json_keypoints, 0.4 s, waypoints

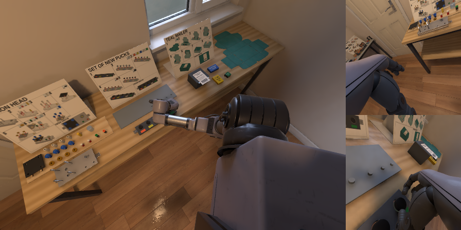R 311 -506 26, 1 1 -100, -40 -92 -1, 18, tips 13 23 108, 23 70 110, 5 43 68, -12 41 60, -27 38 55. L 320 310 187, 0 0 -100, -100 0 0, 96, tips 15 12 123, 26 -105 124, 5 -106 125, -16 -106 122, -40 -102 103. Base. Camera 176 -61 865, 11 -43 -89, -97 -25 0
{"right": {"points": [310.4, -507.8, 146.4, 319.2, -488.8, 26.7, 303.7, -524.0, 26.2], "thumb": [13.1, 23.1, 107.9], "index": [23.0, 69.8, 109.6], "middle": [5.0, 43.2, 67.7], "ring": [-11.5, 40.9, 60.1], "little": [-27.3, 38.3, 54.8]}, "left": {"points": [320.4, 309.6, 307.1, 262.5, 309.5, 187.1, 378.5, 309.6, 187.1], "thumb": [15.0, 12.0, 123.1], "index": [25.9, -105.4, 124.4], "middle": [5.0, -106.2, 125.3], "ring": [-16.1, -106.4, 121.7], "little": [-39.7, -102.0, 103.2]}, "base": [0.0, 0.0, 0.000]}

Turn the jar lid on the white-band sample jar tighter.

{"right": {"points": [320.3, -499.9, 150.4, 319.5, -479.4, 30.7, 321.0, -517.1, 30.1], "thumb": [15.4, 22.9, 108.4], "index": [22.6, 69.6, 109.6], "middle": [5.0, 43.2, 73.7], "ring": [-11.5, 39.9, 65.2], "little": [-27.1, 37.7, 59.7]}, "left": {"points": [320.3, 309.9, 306.7, 262.3, 309.8, 186.7, 378.3, 309.9, 186.6], "thumb": [15.0, 11.9, 123.1]}, "base": [-0.2, 0.1, 0.000]}
